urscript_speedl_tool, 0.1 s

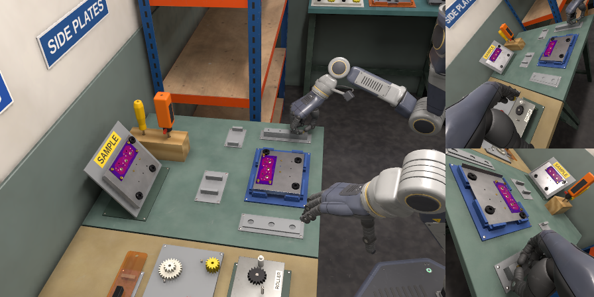R 216 839 1094, -5 100 -2, -92 -6 -38, 0, tips 17 35 106, 19 54 108, 6 43 71, -9 41 64, -22 39 58. L 187 611 501, 0 100 0, 67 0 -74, 96, tips 15 12 123, 21 -106 124, 4 -106 125, -13 -107 122, -28 -104 102. Base. Camera 864, -3 63 78, 100 6 0

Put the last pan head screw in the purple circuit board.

speedl(in_tool([-0.002, 0.006, -0.029, 0.00, 0.00, 0.00]), a=5) # right
rq_move(255) # right
set_thumb([0.000, 0.000, 0.000]) # right
set_index([0.000, 0.000, 0.000]) # right
set_middle([0.000, 0.000, 0.000]) # right
set_ring([0.000, 0.000, 0.000]) # right
set_little([0.000, 0.000, 0.000]) # right
speedl(in_tool([0.000, 0.000, 0.000, 0.00, 0.00, 0.00]), a=5) # left
rq_move(0) # left
set_thumb([0.000, 0.000, 0.000]) # left
set_index([0.000, 0.000, 0.000]) # left
set_middle([0.000, 0.000, 0.000]) # left
set_ring([0.000, 0.000, 0.000]) # left
set_little([0.000, 0.000, 0.000]) # left
set_base([0.000, 0.000, 0.00])
